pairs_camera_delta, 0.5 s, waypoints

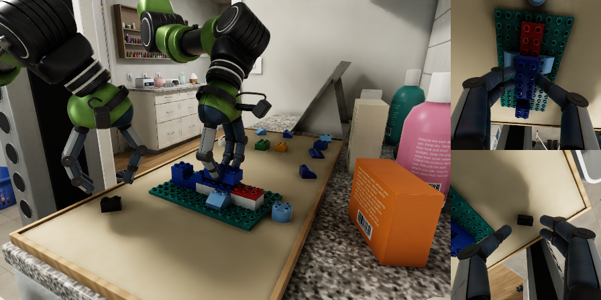R -193 46 440, -4 96 29, -87 11 -48, 43, tips 0 -31 145, 12 30 147, -12 29 147. L -4 32 483, 3 93 36, -55 31 -77, 26, tips 0 21 144, 12 -22 146, -12 -21 146. Base. Camera 251, 0 -95 -30

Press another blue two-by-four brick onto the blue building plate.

R: grip=+1 thumb thumb_x=+0 thumb_y=+0 thumb_z=+0 index index_x=+0 index_y=+0 index_z=+0 middle middle_x=+0 middle_y=+0 middle_z=+0 | L: position x=-3 y=+3 z=+1 rotation rx=-0.2 ry=+0.2 rz=-0.1 grip=-14 thumb thumb_x=+0 thumb_y=-21 thumb_z=-8 index index_x=+0 index_y=+17 index_z=-6 middle middle_x=+0 middle_y=+19 middle_z=-7 | base forward=+0 left=+0 turn_left=+0.0
